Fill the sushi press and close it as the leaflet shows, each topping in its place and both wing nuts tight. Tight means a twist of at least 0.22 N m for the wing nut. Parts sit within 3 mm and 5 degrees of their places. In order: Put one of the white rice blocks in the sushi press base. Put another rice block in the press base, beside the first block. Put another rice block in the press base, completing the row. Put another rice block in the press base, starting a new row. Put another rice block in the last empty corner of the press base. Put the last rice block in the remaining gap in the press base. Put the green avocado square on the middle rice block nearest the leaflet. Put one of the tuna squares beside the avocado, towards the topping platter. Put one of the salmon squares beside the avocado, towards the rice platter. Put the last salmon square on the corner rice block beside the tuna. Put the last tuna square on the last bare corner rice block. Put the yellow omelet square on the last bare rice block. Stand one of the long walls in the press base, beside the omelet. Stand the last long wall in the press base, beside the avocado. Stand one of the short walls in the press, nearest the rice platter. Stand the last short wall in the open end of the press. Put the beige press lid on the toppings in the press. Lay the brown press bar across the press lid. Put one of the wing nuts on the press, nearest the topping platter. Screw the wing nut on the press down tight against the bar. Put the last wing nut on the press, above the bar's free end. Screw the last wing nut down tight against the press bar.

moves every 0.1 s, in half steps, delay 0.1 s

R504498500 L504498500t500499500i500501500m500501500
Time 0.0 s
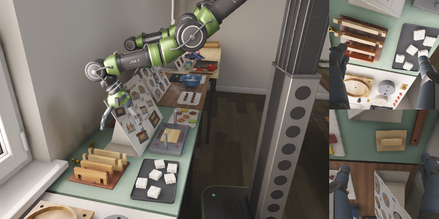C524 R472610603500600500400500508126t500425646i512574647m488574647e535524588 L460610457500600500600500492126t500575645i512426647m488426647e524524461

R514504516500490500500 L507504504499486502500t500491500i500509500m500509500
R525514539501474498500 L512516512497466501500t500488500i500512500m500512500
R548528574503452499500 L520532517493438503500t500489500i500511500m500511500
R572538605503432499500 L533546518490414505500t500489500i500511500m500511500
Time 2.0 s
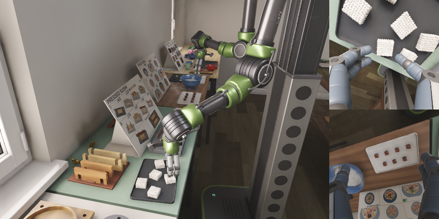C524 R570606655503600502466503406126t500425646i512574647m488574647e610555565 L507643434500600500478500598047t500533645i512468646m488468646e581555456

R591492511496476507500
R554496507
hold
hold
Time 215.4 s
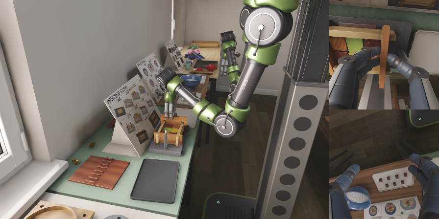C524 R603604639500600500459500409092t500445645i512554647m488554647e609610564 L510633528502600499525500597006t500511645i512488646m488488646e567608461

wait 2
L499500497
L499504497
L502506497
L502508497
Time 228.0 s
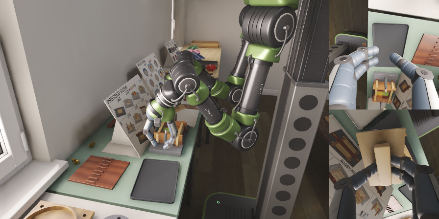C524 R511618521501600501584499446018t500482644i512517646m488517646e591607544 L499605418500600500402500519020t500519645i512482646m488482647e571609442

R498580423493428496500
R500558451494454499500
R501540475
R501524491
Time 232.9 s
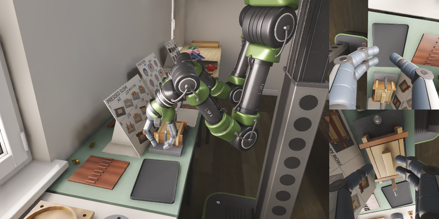C524 R510617528502600492590494456041t500470645i512529646m488529646e593608549 L499605418500600501402500519020t500519645i512482646m488482647e571609442

R512534676486550501500
R511554636490542501500
R508564591492532502500
R506552548
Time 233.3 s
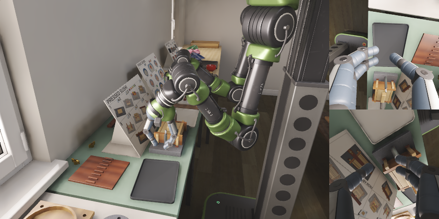C524 R511622553499599484575490435041t500470645i512529646m488529646e600610554 L499604418500600500402500519020t500519645i512482646m488482647e571609442

R505532522499510502500
hold
hold
R502500501
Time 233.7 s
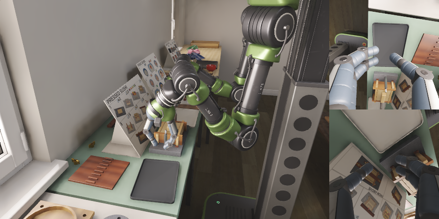C524 R512627557498598482571489431041t500470645i512529646m488529646e603610555 L499605418500600500402500519020t500519645i512482646m488482647e571609442

hold
hold
hold
B500496500
B500484500
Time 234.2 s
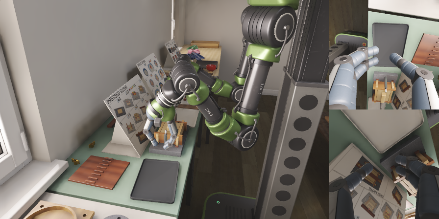C524 R512627557498598483571490431041t500470645i512529646m488529646e603610555 L499605418500600501402500519020t500519645i512482646m488482647e571609442

B501468501
B502456501
B501450501
B501450500
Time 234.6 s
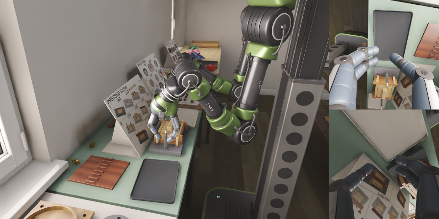C524 R516628575498598483571490431041t500470645i512529646m488529646e607610572 L503604436500600500402500519020t500519645i512482646m488482647e576609459

B501457500
B501471501
B500487501
hold
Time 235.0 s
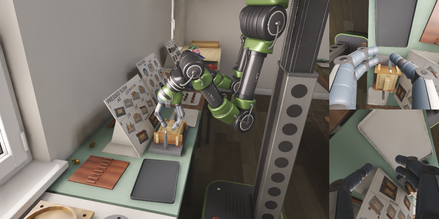C524 R519628589497598482572489431041t500470645i512529646m488529646e609610585 L507604450500600500402500519020t500519645i512482646m488482647e579609472

hold
hold
hold
hold
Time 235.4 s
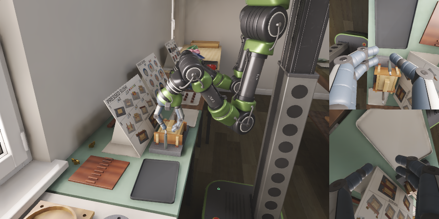C524 R518627587498599483572490431041t500470645i512529646m488529646e609610585 L506605447500600501402500519020t500519645i512482646m488482647e579609472

hold
hold
hold
R480504514497502501500
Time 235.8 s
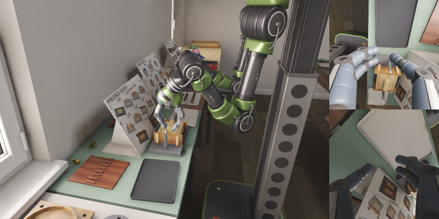C524 R519628587498598483572490431041t500470645i512529646m488529646e610610585 L506605448500600500402500519020t500519645i512482646m488482647e579609472

R455510531496504500500
R422520555493508500500
R392524573490512501500
R369530577488514504500
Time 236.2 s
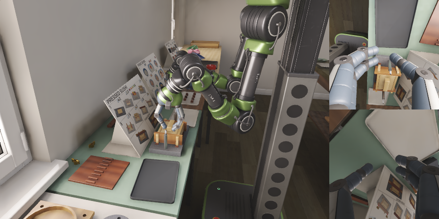C524 R508630594497598479569487429041t500470645i512529646m488529646e600609586 L506605448500600500402500519020t500519645i512482646m488482647e579609472

R353530572488516504500
R344530552487516506500
R335528528487516506500
R331526505487518506500
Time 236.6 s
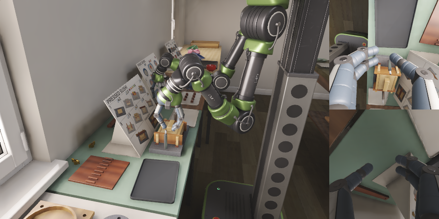C524 R484636603494596472563482425041t500470645i512529646m488529646e580602591 L506605448500600500402500519020t500519645i512482646m488482647e579609472

R330524487487518506500
R336522477487516506500
R347520474490514505500
R375516478491512506500
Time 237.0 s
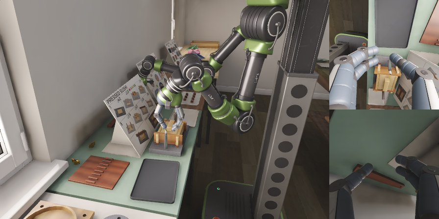C524 R457640600490593466557477421041t500470645i512529646m488529646e558588593 L506605448500600500402500519020t500519645i512482646m488482647e579609472

R407510483494510506500
R445508487
R474506493
hold
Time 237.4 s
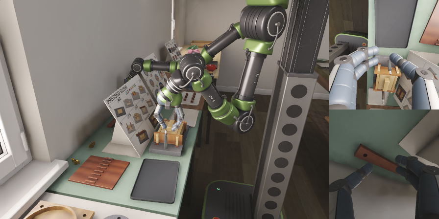C524 R445642598487592464554476419041t500470645i512529646m488529646e547578594 L506605448500600500402500519020t500519645i512482646m488482647e579609472

R498502499
hold
hold
hold
R503514502
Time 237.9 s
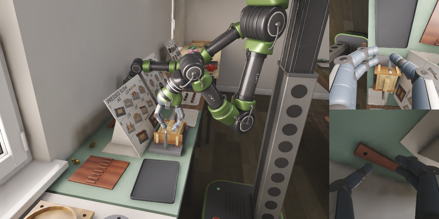C524 R444642598486592464554477419041t500470645i512529646m488529646e547577593 L506605448500600500402500519020t500519645i512482646m488482647e579609472

R505528503
R505538503
R505538503
R505534503
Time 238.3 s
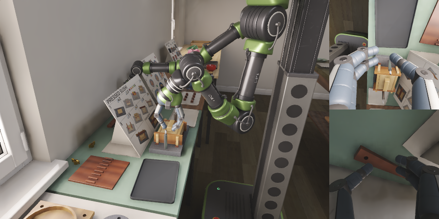C524 R444647598486592464554476419041t500470645i512529646m488529646e546576594 L506605448500600500402500519020t500519645i512482646m488482647e579609472

R503526502
R504516500
R503508502500500500500
R511504509502500497500t500499501
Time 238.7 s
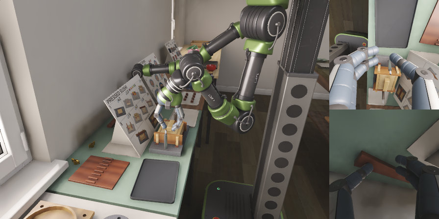C524 R444650598486592464554477419041t500471645i512529646m488529646e546575594 L506604448500600500402500519020t500519645i512482646m488482647e579609472

R519502519506500494500
R531502533511500490500
R541504544513498487500
R549504551516498486500t500498501
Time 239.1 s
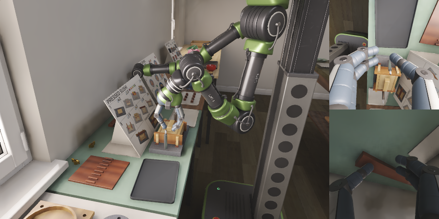C524 R447651603489594468553478418040t500472645i512529646m488529646e547577594 L506605448500600500402500519020t500519645i512482646m488482647e579609472

R555504555517498484500t500497501
R557504556518498483500
R558504554518498483500
R554506549516500482500t500496500
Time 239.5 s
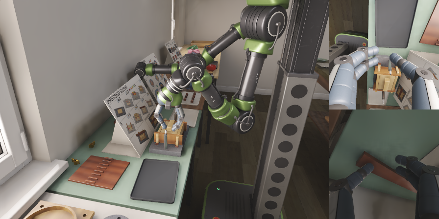C524 R455651611497597478553482417040t500471646i512529646m488529646e551581596 L506605448500600500402500519020t500519645i512482646m488482647e579609472

R548506541514500485500
R534504528
Rt500497501
R512504507502500497500
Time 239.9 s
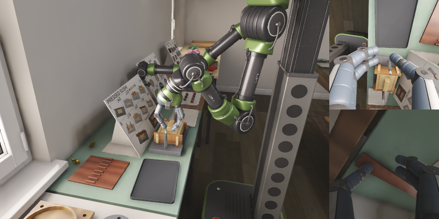C524 R461651616502599483552485416042t500469645i512529646m488529646e553584596 L506605448500600500402500519020t500519645i512482646m488482647e579609472

hold
hold
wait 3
R504492500
R504480500499498497500
